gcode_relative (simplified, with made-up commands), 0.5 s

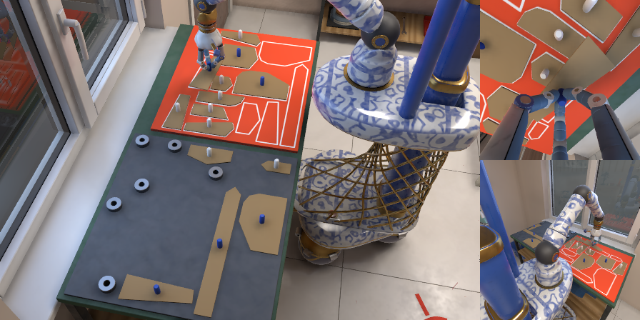R 590 -16 94, -1 1 -100, 100 3 -1, 8, tips 0 -9 146, 12 7 146, -12 6 146. Base. Camera 227 1268 1233, 12 -61 -78, -98 -20 0

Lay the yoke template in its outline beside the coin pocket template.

G91 G1 X29.0 Y-47.5 Z0.0 A-0.2 B0.2 C9.5 S0.0
